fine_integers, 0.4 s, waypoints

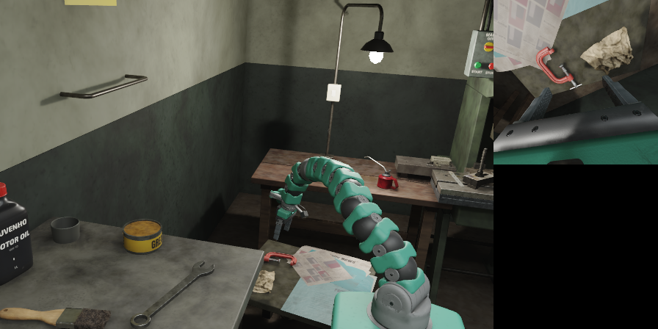R 577 436 609, 2 16 -99, -96 28 3, 96. Camera -1177 220 1526, 92 20 -33, 23 -97 5
57672,43607,60895,-18101,24213,1828,9600

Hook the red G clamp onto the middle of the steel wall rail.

65807,45509,49210,-21219,21202,1983,9600
